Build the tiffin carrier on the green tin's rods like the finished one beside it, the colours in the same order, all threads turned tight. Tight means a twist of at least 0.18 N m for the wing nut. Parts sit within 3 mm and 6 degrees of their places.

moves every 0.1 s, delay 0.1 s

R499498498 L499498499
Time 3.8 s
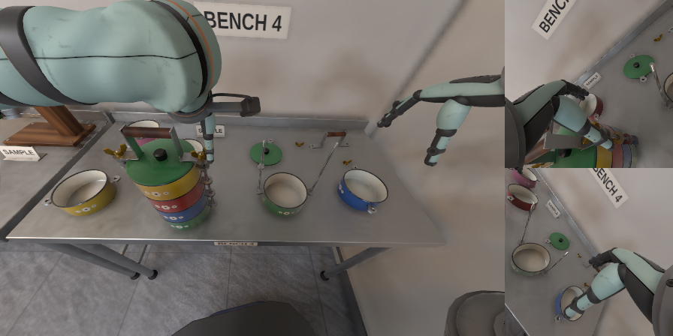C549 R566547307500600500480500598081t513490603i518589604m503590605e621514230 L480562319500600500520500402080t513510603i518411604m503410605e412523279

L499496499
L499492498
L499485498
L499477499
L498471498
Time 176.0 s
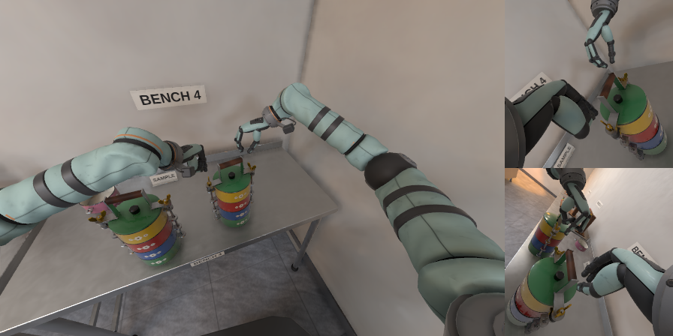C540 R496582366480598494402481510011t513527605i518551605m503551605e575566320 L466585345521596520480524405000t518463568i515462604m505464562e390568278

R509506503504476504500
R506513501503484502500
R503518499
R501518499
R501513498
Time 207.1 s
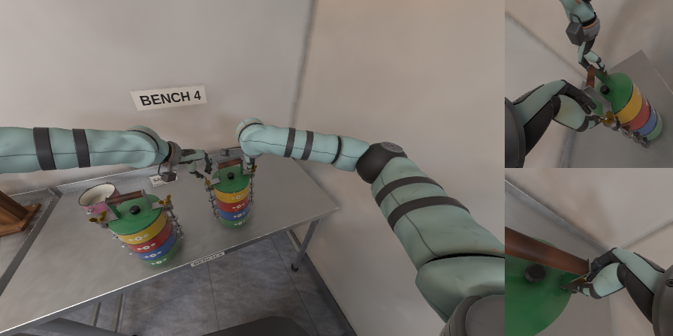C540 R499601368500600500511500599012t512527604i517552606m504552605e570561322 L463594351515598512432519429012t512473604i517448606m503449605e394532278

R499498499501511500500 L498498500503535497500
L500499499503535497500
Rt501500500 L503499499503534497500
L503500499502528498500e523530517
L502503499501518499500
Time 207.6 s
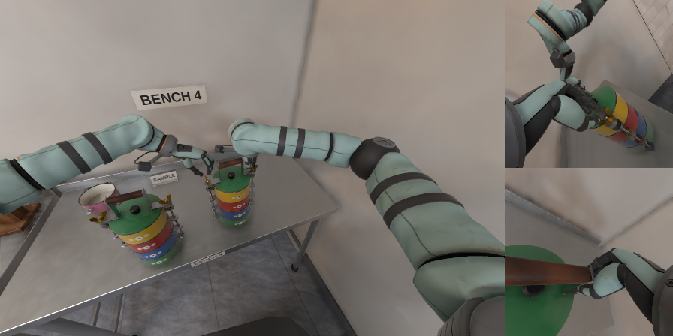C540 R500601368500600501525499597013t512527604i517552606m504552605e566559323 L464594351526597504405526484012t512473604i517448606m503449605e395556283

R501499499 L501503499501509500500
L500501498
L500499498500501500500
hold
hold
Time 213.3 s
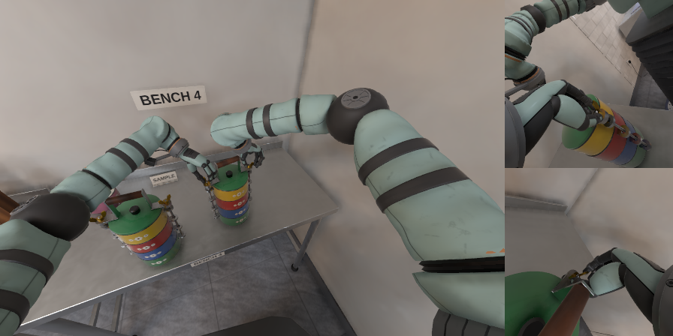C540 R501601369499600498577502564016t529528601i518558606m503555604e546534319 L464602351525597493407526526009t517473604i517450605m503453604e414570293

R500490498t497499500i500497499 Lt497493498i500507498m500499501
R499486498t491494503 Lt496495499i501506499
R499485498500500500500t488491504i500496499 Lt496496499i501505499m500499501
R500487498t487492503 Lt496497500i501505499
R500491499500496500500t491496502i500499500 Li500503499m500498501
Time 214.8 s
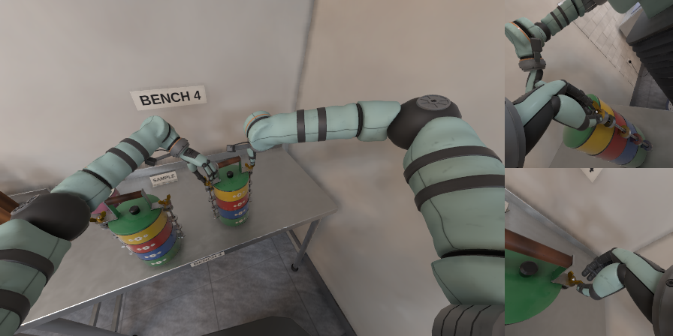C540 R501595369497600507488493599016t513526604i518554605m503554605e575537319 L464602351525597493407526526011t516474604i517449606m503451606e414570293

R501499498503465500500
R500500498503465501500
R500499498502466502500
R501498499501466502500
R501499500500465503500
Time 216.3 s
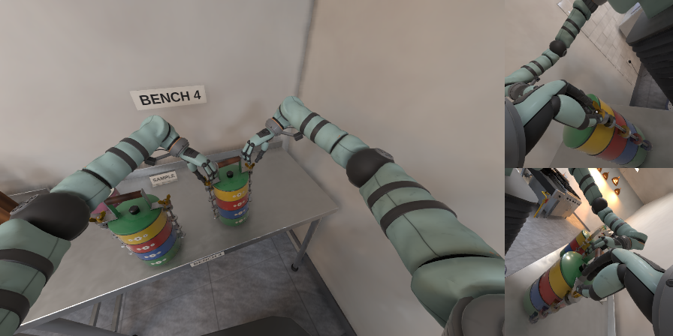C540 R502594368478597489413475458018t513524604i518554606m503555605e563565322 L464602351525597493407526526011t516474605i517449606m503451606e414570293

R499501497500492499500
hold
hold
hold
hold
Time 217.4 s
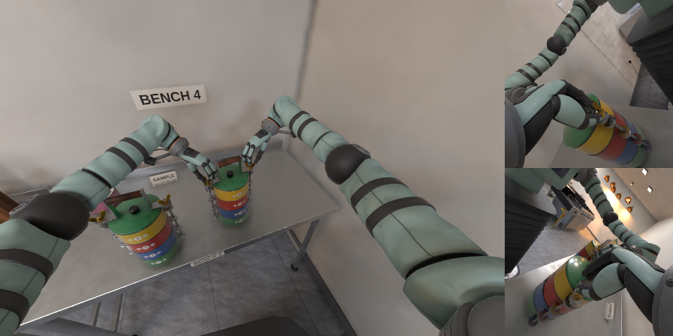C540 R502595367480597484423475441018t513524604i518554606m503555605e553563323 L464601351525597493407526526011t516474605i517448606m503451606e414570293

R501498497 L501499498500501500500 B500500501
R504498496 L503499498 B501499504
R507499494500501500500 L506499497500502500500 B502498508
R510499494500503500500 L509499497501503500500 B503497511
R513499493500503500500 L511499497501503500500 B504497514
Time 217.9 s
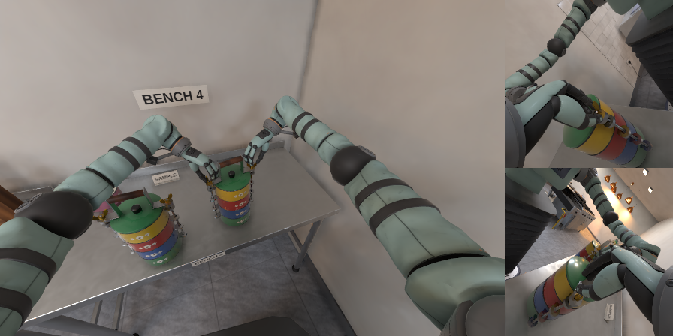C540 R504595366480597485423475442018t513524604i518554606m503555605e557564323 L466601351525597492408526528011t516474605i517448606m503451606e416570294

R514499492500503501500 L512499497500503500500 B505496517
R515499491500504501500e523512495 L513499496500504500500 B505496519
R517498491500504500500 L514499496500505500500 B505496521
R517498490500504500500 L515499496500505500500 B506495521
R516499489500504500500 L514499495500504500500 B506495521
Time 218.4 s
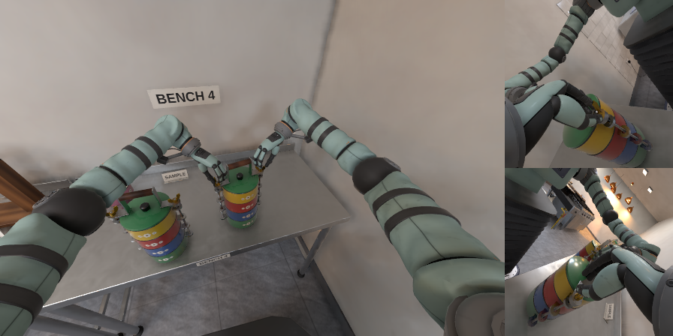C540 R512595363479597487419475447018t513524604i518554606m503555605e572569320 L473602350524597491410526535011t516474605i517449606m503451606e421569295

R515499490500504500500 L513499495500504500500 B505496521
R513498491499504500500 L512499495500504500500 B505496519
R511498491499503500500 L510499495500503500500 B505496517
R510499492500502500500 L508499495500503500500 B504497514
R507498494500502500500 L506499496 B503497511
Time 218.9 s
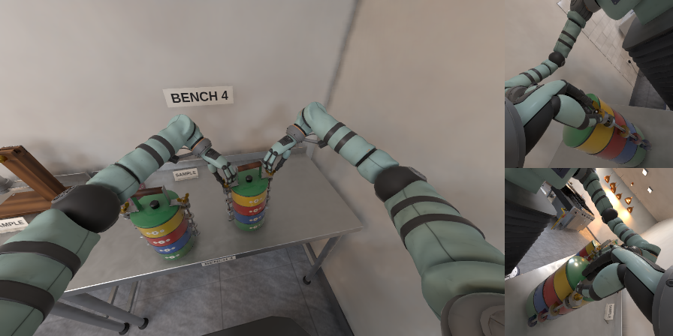C540 R519596359478597488415474453018t513524604i518554606m503555605e583572316 L480602349523597489412525540011t516473605i517448606m503451606e427569297

R504498495 L503499496501502499500 B502498508
R501498496 L501499496
L499499497
R499498498 L498499497500500500500
hold
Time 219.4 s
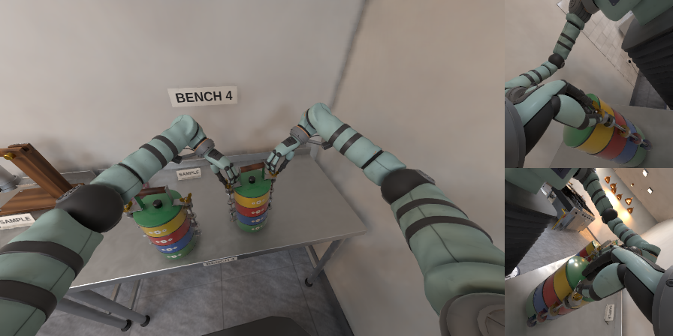C540 R521596357477597488415474455018t513524604i518554606m503555605e587573315 L482602348523597489413526542011t516473605i517448606m503451606e428569297

L499499498
hold
hold
R498499501500496500500t500501500i500498499
R497500504500491500500t501505499i500495499m500499500
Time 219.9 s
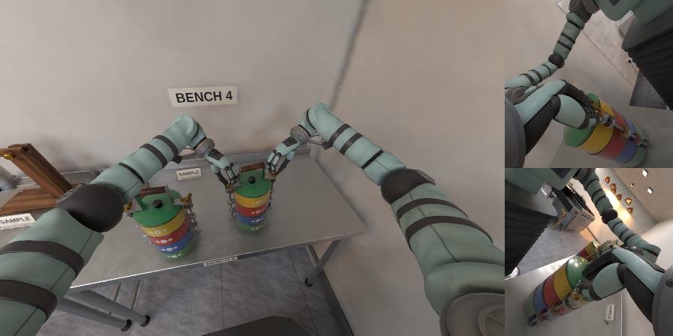C540 R522596357478597488415474454018t513524604i518554606m503555605e587573315 L482602348523597489413526542011t516473605i517448606m503451606e428569297

R496501506500489500500t500501500i500499500
R496504506500489500500t501505499i500496499m500498500e469504509
R498508503t500499500i500502500m500499500e476511506
R498512500500498499500t499498501
R498514498
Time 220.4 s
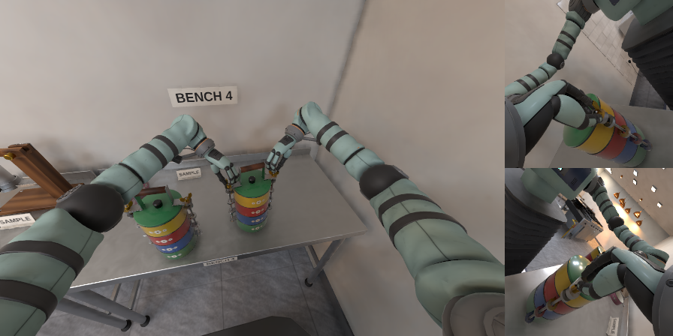C540 R521597361479596484423474441009t515530603i518551605m503553605e576573319 L482602348523597489413525542011t516474605i517448606m503451606e428569297

R497515497500502500500i500500501m500499500
R496515497500511500500t499496502i500498500
R495515497499521500500t500507498i500490497m500495498
R495515496499526500500t502519492i499482492m500491496 L499499499
R496511496500528500500t502519490i499481491m500490496
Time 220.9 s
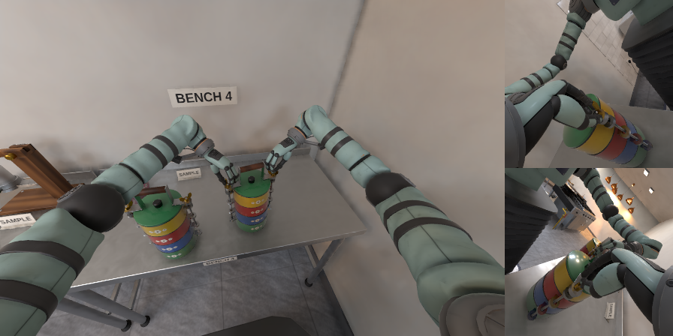C540 R520599361477597489413474458000t514537600i518548604m504550602e580577317 L482602348523597489413525542012t515474605i517449606m503451606e428569298

R499509498500528499500t502511495i499490496m500494500
R499508499500526498500t502506498i500492497m500496501
R500508500499516498500t501485506i501506502m500504504
R501508501499506498500m500505505
Rm500505505
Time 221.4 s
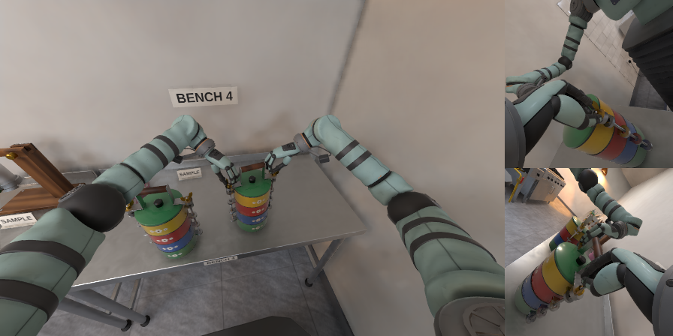C540 R520599361475597499403475494000t513536602i517547604m504549601e592585309 L482602349523597489413526542011t515473605i517448606m503451606e429569299

Rm499506506
R500507501t499496501
R500503501t498496501m499507507
R500498501m499508507
R500493501
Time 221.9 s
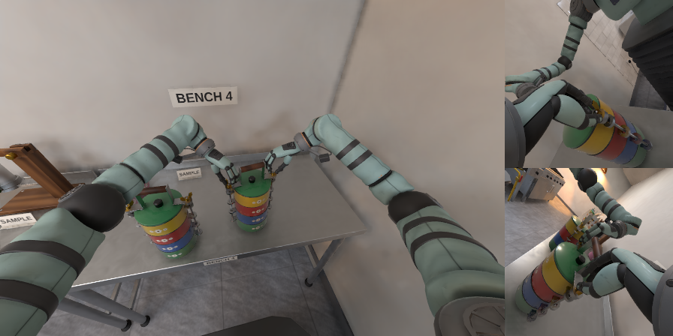C540 R520598361475597499403475495010t514528605i518551605m504550604e593584309 L482602349523597489413526542011t516473605i517448606m503451606e429569298

R499489500t498495500i500503500m499510504
R499488498t498493500i500504500m500506500 Li501501499m500498499
R499491497m501500497 Li501504499m500501499
R499495498t500499499m501497496e494504502
Re490511501
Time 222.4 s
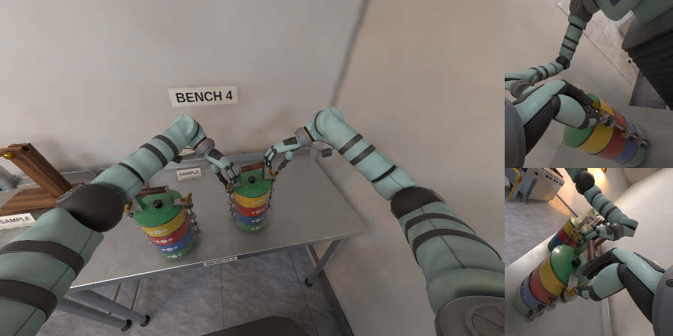C540 R520594360476597499403476495023t512521605i518555605m503558607e593581309 L482602348523597489413526542012t516473605i518448606m503450605e429569297

R499498499500499500500t501503500i500499500m500498499e488511502
R499499499500494500500e488504505
R499499499500487500500
R500499500500479500500
R500499500500473500500
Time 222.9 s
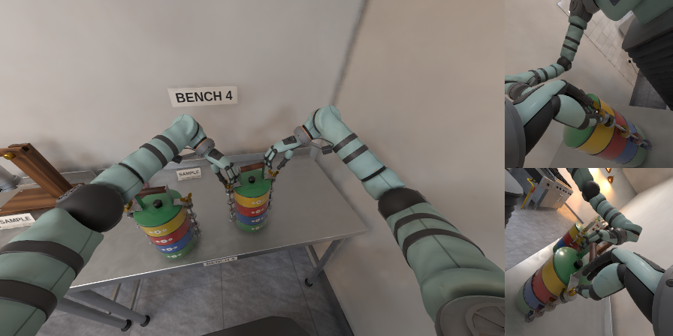C540 R520594360476597495405476481019t513524605i518554605m504555605e588584311 L482602348523597489413525542011t516474605i518448606m503452604e428569297

R499499500500471501500
R499499500500473501500
R500498500500479500500e469486512
R500500500500487499500e468501507
hold
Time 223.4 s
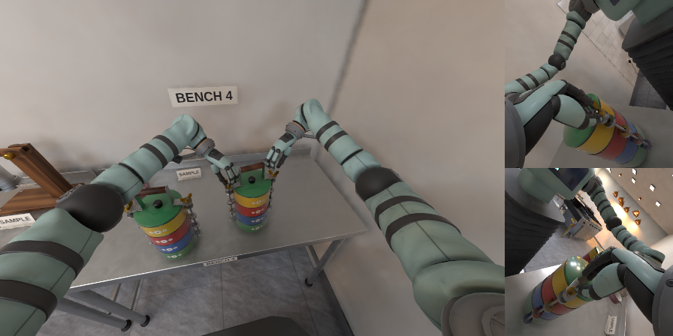C540 R521595361479596484424474441018t513524605i518554605m504555605e574575319 L482602348523597489413526542011t516474605i518448606m503452604e429569297

hold
hold
R500499498500500500500
hold
R499500498
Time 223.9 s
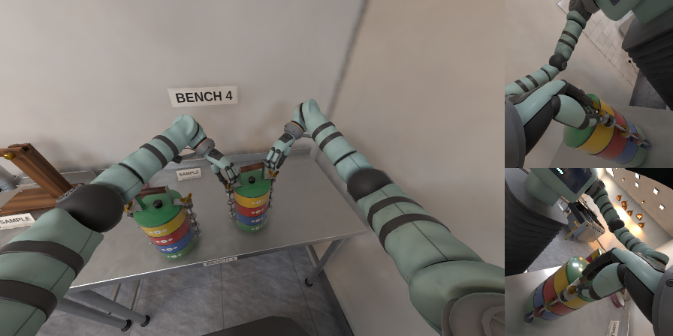C540 R521595361480596483425474439018t513524605i518554605m504555605e570577319 L482602348523597489413526542011t516474605i518448606m503452604e428569297

R499501497500499500500
R499504497
R498506497
R498507497
R498508497
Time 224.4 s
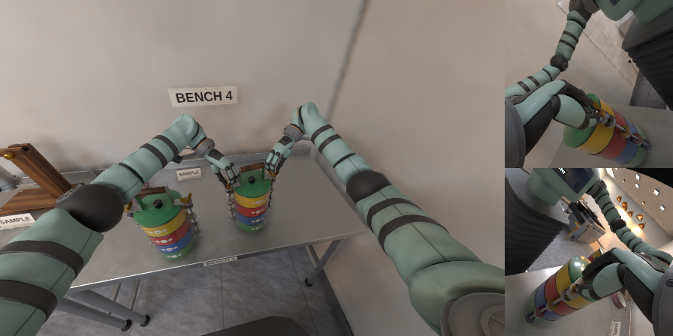C540 R520598361480596483426473438018t513524605i518554605m504554605e570578319 L482602348523597489413525542011t516474605i518449606m503452604e428569297

R499508498
R499505498
R498502498
hold
R499499498
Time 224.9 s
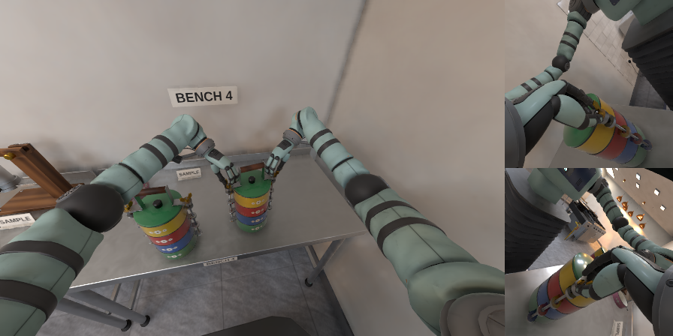C540 R520601360480596483426473438018t513524605i518554605m504554605e569580318 L482602348523597489413525542011t516474605i518449606m503452604e428569297

hold
hold
R499498497500503499500t500501500m500499500
R499498496500507499500t500504499i500499500
R499498496501511500500t501517495i500491497m500495498
R499498497500515500500t504529487i499482493m500491496
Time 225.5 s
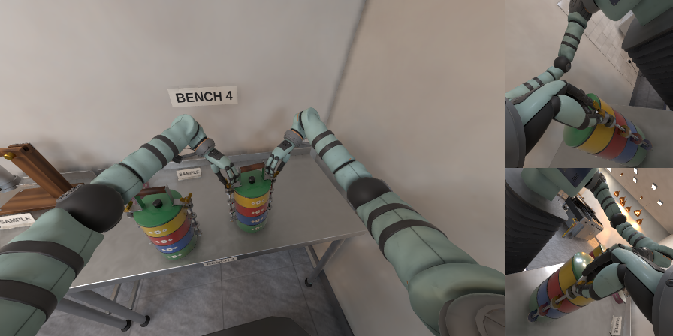C540 R520602360479597484422474444017t512524605i518554605m504553605e571582317 L482602348523597489413526542011t516474605i518449606m503452604e428569297

R498498497500518500500t505531485i499482492m500490495
R498498497500520500500t505526488i499489495m500489495
R497498498500521500500t507523490i500496499m500486494
R497498498500520500500t508521491i500499500m500487494
R497498498500512500500t510519493i500502502m499488496
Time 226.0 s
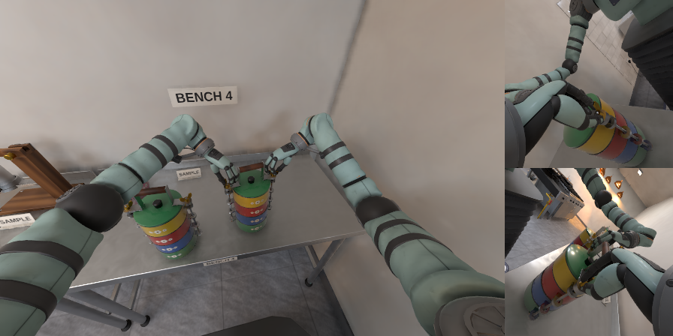C540 R520602360476597493407475474004t506530603i517538599m504555605e578592311 L482602348523597489413525542012t516476605i518450605m503452604e428569297

R498498499500505500500t509515495i500504502m499490497
Rt509511497i500506503m499491497
Rt508506499i501507503m499492498
R498498499500502500500t508505500i501507503m499494498
R498498498500509499500t508504500
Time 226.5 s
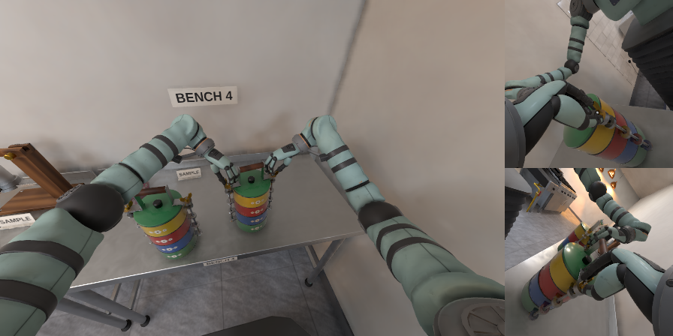C540 R520601360475597495405475481010t505528603i517545603m505555606e579595309 L482602348523597489413525542012t516475605i518450605m503452604e428569297

R497498498500516498500t508504500i500503501m499496499
R498498498500512499500t509504500i500502501
Ri500502501
hold
Rt511504501i500501500
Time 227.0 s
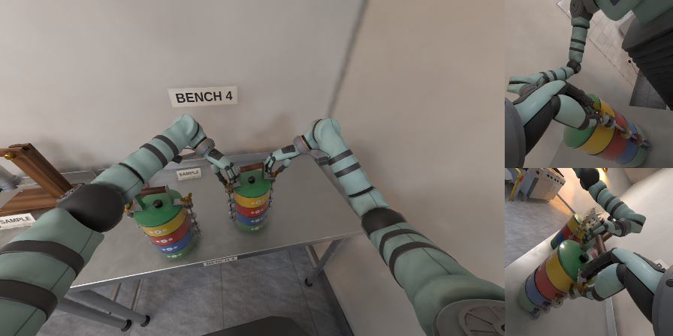C540 R520601359476597499403476495014t502525604i518549605m505554606e581598307 L482602348523597489413525542012t516475605i518449606m503452604e428569298

Rm498497499
R499499500500502500500i500501500
R499499500500505499500t511504500
R499499500500507499500
R499499499500506500500
hold
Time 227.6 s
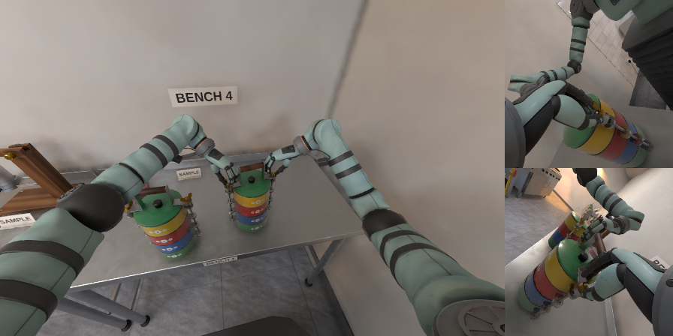C540 R520601360476597500403476500017t501523604i518550605m505555606e582598306 L482602348523597489413525542012t516475605i518449606m503452604e429569297

R499498500t512507500i500499500
Rt512509499i500498499m498496498
R499499500500499499500m499495498 L499499498500500500500t498498500i500502500
R499499500500491500500t512507500i500500499m499496499 L499499498500497499500t499499500i500501500
R500499500500483501500t512503501i500504501m499499499 L499499497500493499500t500501500i500499500m500499500
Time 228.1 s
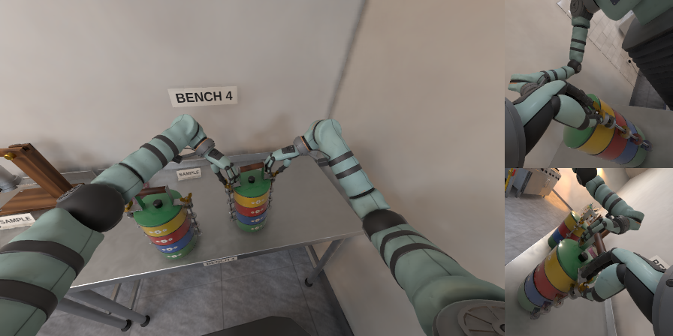C540 R520601360476597499403476497015t501524603i518549604m505555606e582598306 L482602348523597489413525541012t516475605i518449606m503452604e428569297

R500499500500478502500t511499501i500506501m498500499 L498500497500492499500t500501500i500498500m500498500e488512495
R499499500499477501500t510499501m498501499 L498499498500492499500t500502500i500497500m500497500
R499499500499477500500t510500500m499501499 L499498498500492500500t500503500i500497500m500497500
R500498499500478500500t509499500i500503500m499503499 L499498497500492500500
R499498499501486500500t508498500i500503500m499504500 Lt499505499i500495499m500495500
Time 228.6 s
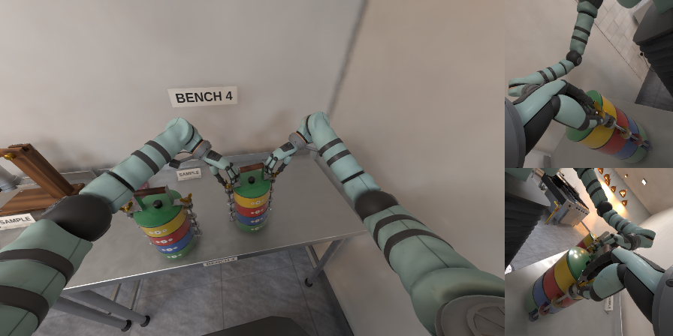C540 R520602360476596488413474459019t510523604i518554605m504554605e577589313 L482602348525597493407526528017t516477605i518447606m503449604e421573295

Lt498503500i500496500m500493501
Rm500504500 Lt498501499i500497500m500492501
L500498498500498500500t498499500m500493501
R500497498t501500500m500504500 L498498497500490500500m500493501
R500496499t499500500 L496496496500483500500t499499500
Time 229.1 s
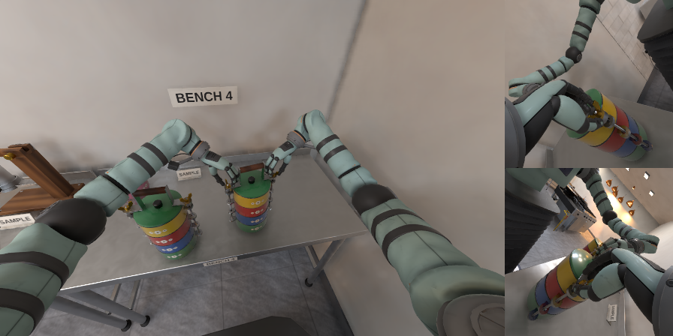C540 R521602360477596487416474452023t517521604i518557605m503556605e574585315 L481602348525597494406526522024t513480605i518443606m504444605e419575293

R500494499t497501500m500504501 L496494496500487500500
R499491499t497504499i500498499m501500500 L498492498
R499485499t498511497i500494498m500497499 L500487499m500502500
R500480499t499514497i500492498m500495499 L500481499m500503500
R501476498500501499500t500507499i500497500m500498500e499489504 L499477498500499500500m500504500
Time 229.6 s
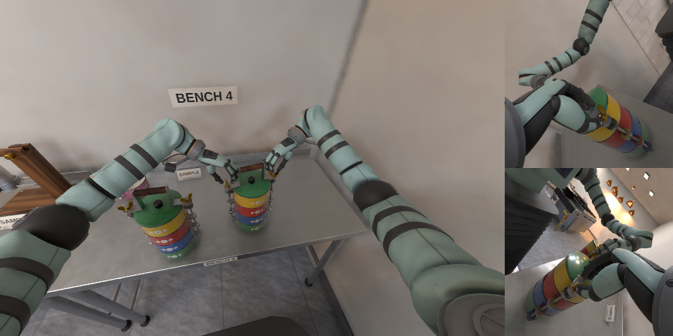C540 R521597361477597487416474452016t514526603i518554604m503557604e575583316 L481598347526597498404526508025t513479605i518443606m504440606e412576291

R502474497500504499500t499494501i500506501m500504500 L499475497500497500500t500503500i500497500m500499500
R506480496499511498500t499485502i500511502m500508501 L497480494499491501500t500505500i500495500m500496500
R510486495499519496500t499485502i500510501 L495486491498484502500
R513490494499523495500 L495491489498479503500
R514492494500525495500 L494493488497477503500
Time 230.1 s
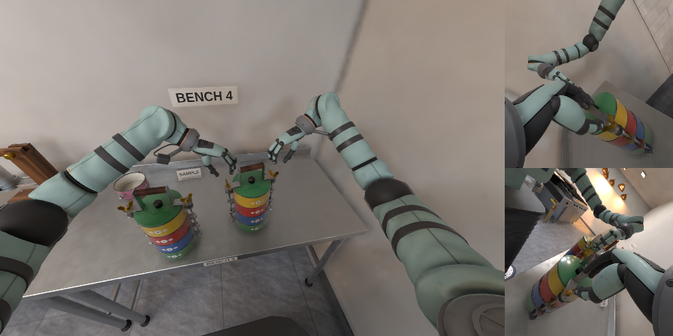C540 R524587360480598491407478471030t513519604i518561605m503562605e581581315 L479588345523597500403523490032t513483605i518438606m504438606e406570289

R513493494500526495500 L493494488497476503500
R513493494499526495500e521505488 L494494489497475503500
R514492495499525495500e519502489 L494494489497475503500
R514493495499525494500e519498489 L494494489497476503500
R513492495499525494500 L494493489497476503500
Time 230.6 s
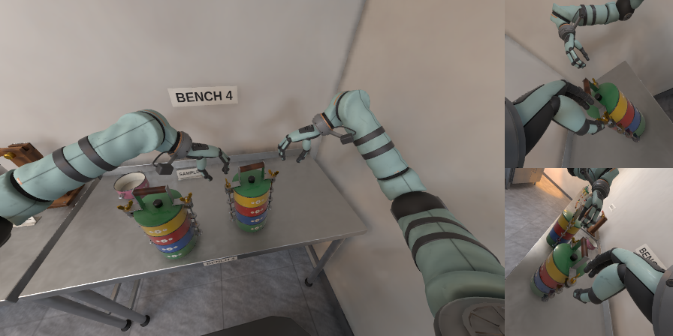C540 R532584358486599497402487514034t512516604i518562605m503562605e594583308 L476586340516599504415516450033t513484605i518438606m504438606e394563283

R513492495499525495500 L493493489497475503500
R513493494499526495500 L493494489496475503500e498482498
R513493494499525495500 L494494489496475503500
R511494496499520496500 L494494489497475503500
R507495497500514497500 L494494489497476503500
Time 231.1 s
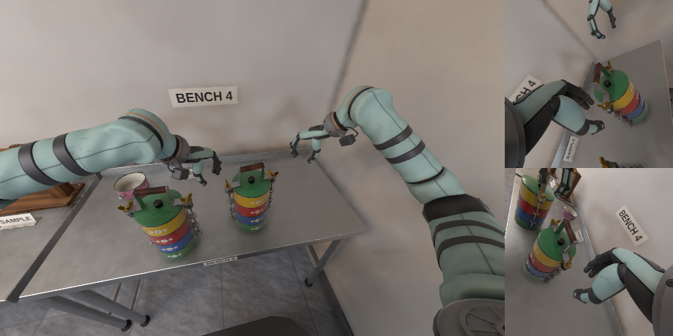C540 R540581356497600500421498562034t512516604i518562605m503562605e605577302 L472583335507600504450507414033t513484605i518438606m504438606e391552280

R503496498500507498500 L494494489496475503500
L494494490496476503500
L495495492498481503500
L497496494498487502500
L498497496499493501500
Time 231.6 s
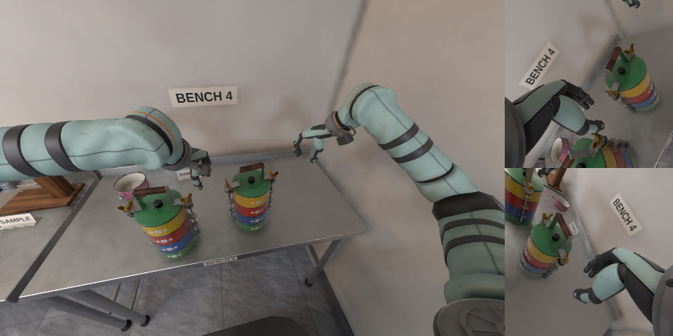C540 R541580355499600500428500569034t512516604i518562605m503562605e607574301 L469581330501600501489501401033t513484605i518438606m504438606e394539281

hold
hold
hold
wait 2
R499499500 L499499498
hold
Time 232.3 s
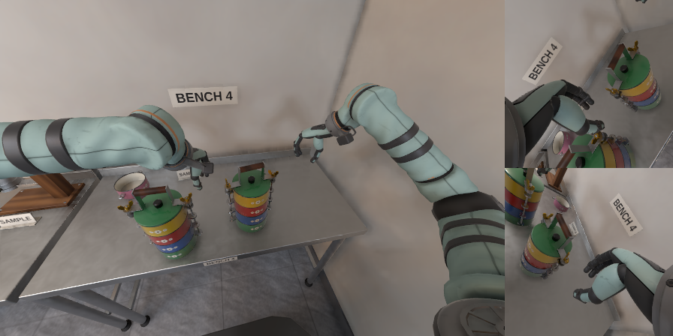C540 R541580355499600500427500569034t512516604i518562605m503562605e607574301 L469580330500600501492501400033t513484605i518438606m504438606e395537282

R499498499
hold
hold
hold
hold
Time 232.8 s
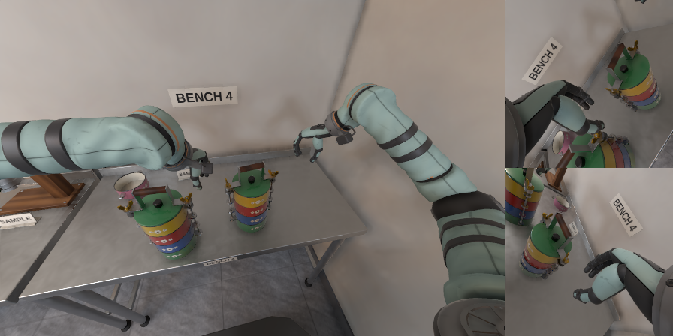C540 R541580356499600500427500569034t512516604i518562605m503562605e607574301 L468580330500600500492500400033t513484605i518438606m504438606e395537281

hold
hold
hold
hold
hold
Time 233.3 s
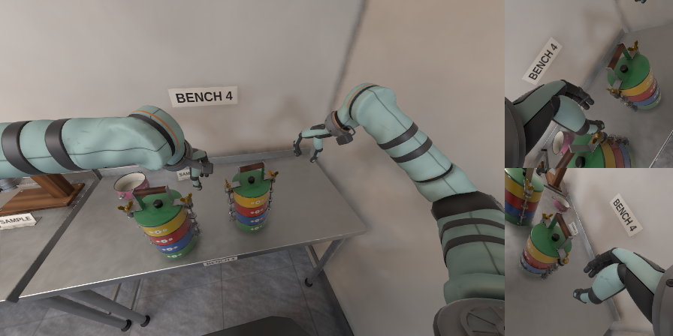C540 R541580356499600500427500569034t512516604i518562605m503562605e607574301 L468580330500600500492500400033t513484605i518438606m504438606e395537281

done
